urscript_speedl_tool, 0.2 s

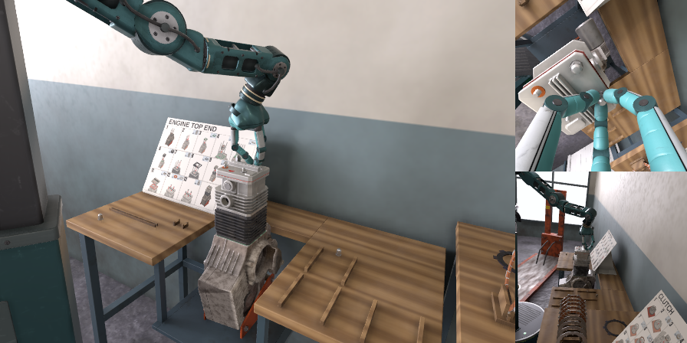R 4 240 818, 17 98 10, 98 -17 -4, 7, tips 0 -11 152, 11 6 153, -10 6 152. Base. Camera 485, 1 32 95, 100 -4 0

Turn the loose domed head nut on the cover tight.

speedl(in_tool([-0.001, 0.001, 0.003, 0.19, -0.30, 2.11]), a=5)
rq_move(255)
set_thumb([0.000, 0.000, 0.000])
set_index([0.000, 0.000, 0.000])
set_middle([0.000, 0.000, 0.000])
set_base([0.000, 0.000, 0.00])
